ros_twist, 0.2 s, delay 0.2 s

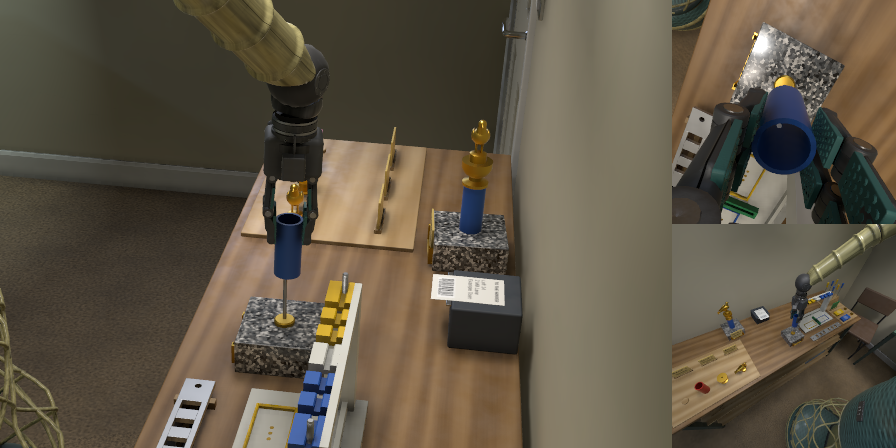R 585 -394 214, -3 0 -100, 96 -27 -3, 37. Camera 192 -1682 940, 30 83 -47, 95 -32 4

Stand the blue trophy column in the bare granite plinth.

twist: {linear: {x: 0.001, y: -0.001, z: -0.122}, angular: {x: 0.00, y: 0.00, z: 0.00}}
gripper: {position: 0.027}
